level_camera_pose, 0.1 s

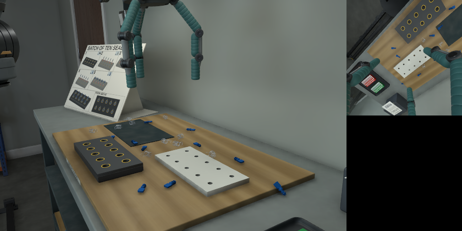R -34 75 549, 0 100 0, -49 0 87, 128. Base. Camera 278, -1 25 97, 100 4 0
R491519387500600500451500587128 B500500500

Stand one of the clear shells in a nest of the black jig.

R491520388500600500450500587128
